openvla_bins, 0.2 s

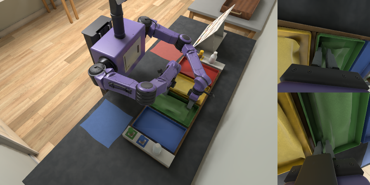R 185 0 1149, -12 72 69, -56 52 -64, 15. L 338 85 1086, -13 72 69, -55 52 -65, 18. Base. Camera 1800, -3 -56 -83

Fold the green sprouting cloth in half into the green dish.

127 125 123 126 127 126 55 128 125 123 127 128 128 56 128 128 128
